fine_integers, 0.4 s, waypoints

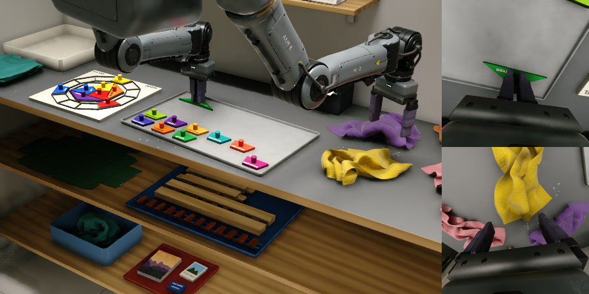R 607 -236 124, 0 0 -100, 15 99 0, 94. L 487 373 26, 0 0 -100, -27 96 0, 13. Base. Camera -629 -980 768, 59 66 -46, 75 -66 2
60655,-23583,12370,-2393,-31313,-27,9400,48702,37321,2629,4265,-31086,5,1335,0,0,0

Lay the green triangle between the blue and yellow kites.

60682,-23586,12381,-2394,-31314,-27,9400,47953,38540,5733,5456,-30915,5,50,-12,-5,1
